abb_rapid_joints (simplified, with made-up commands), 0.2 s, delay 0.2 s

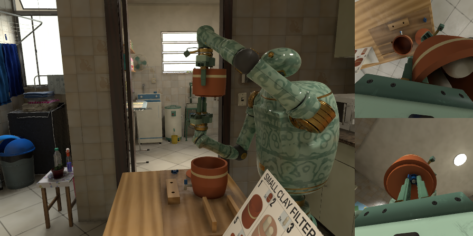R joints 23 4 -21 108 -12 73 -106, 414 -143 409, -4 2 100, 88 48 3, 17. L joints 139 -7 -82 56 -120 149 -19, 420 -60 495, 3 2 -100, -48 -87 -4, 10. Torso joints 301. Base. Camera 635 1065 540, -8 -98 -18, -100 8 -2
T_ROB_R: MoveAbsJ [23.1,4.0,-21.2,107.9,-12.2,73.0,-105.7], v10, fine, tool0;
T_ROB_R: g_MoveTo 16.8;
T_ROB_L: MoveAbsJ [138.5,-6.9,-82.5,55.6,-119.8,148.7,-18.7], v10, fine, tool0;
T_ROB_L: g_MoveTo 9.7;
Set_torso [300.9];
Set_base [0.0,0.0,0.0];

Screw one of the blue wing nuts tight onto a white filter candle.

T_ROB_R: MoveAbsJ [22.5,3.2,-20.9,106.7,-14.1,75.3,-107.9], v30, fine, tool0;
T_ROB_R: g_MoveTo 0.0;
T_ROB_L: MoveAbsJ [138.1,-6.4,-81.3,55.2,-119.3,148.5,-18.4], v30, fine, tool0;
T_ROB_L: g_MoveTo 0.0;
